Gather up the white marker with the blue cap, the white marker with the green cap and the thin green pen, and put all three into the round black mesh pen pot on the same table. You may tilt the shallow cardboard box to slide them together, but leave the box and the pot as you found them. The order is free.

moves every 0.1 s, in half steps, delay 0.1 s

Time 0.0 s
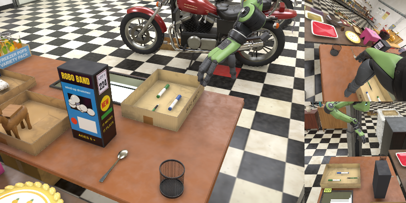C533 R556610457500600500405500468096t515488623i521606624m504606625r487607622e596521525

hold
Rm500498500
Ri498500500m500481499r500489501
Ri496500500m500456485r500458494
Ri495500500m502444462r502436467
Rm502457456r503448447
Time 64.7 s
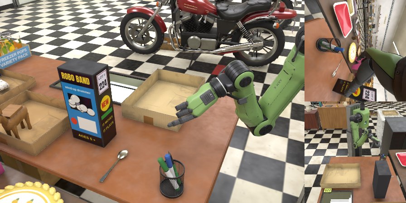C533 R520627429437564543444502417072t515488623i515606623m506544574r490540566e596652452

done
